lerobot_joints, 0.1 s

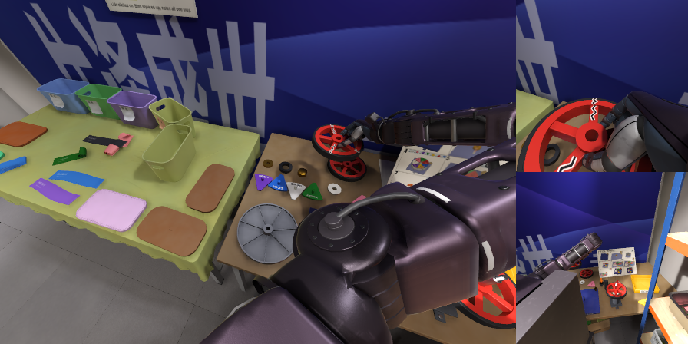R joints 55 130 -100 103 12 6 141, 222 -597 231, 54 26 -80, 42 -91 -1, 22, tips 12 13 105, 12 57 106, 6 38 53, -8 36 47, -18 35 43. Torso joints 701. Base. Head -48 50. Camera 100 -61 638, 43 -48 -77, -74 -67 0
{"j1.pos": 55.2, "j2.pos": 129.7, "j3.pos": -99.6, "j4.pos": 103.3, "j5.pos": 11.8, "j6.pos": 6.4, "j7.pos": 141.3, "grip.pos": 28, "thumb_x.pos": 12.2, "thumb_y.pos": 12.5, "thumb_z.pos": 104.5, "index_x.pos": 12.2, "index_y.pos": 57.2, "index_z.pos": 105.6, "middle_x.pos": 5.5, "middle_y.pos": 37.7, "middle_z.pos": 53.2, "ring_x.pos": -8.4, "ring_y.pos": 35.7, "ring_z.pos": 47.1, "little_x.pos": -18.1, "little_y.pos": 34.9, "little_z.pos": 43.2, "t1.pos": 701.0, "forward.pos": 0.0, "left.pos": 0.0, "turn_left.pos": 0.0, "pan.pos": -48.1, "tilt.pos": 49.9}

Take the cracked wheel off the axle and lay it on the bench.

{"j1.pos": 54.2, "j2.pos": 120.5, "j3.pos": -97.9, "j4.pos": 97.5, "j5.pos": 16.1, "j6.pos": -3.5, "j7.pos": 144.4, "grip.pos": 9, "thumb_x.pos": 13.8, "thumb_y.pos": 26.1, "thumb_z.pos": 102.4, "index_x.pos": 14.1, "index_y.pos": 44.4, "index_z.pos": 102.3, "middle_x.pos": 5.5, "middle_y.pos": 37.0, "middle_z.pos": 52.9, "ring_x.pos": -8.9, "ring_y.pos": 35.1, "ring_z.pos": 47.5, "little_x.pos": -17.7, "little_y.pos": 34.1, "little_z.pos": 43.3, "t1.pos": 701.1, "forward.pos": 0.0, "left.pos": 0.0, "turn_left.pos": 0.0, "pan.pos": -48.0, "tilt.pos": 49.9}
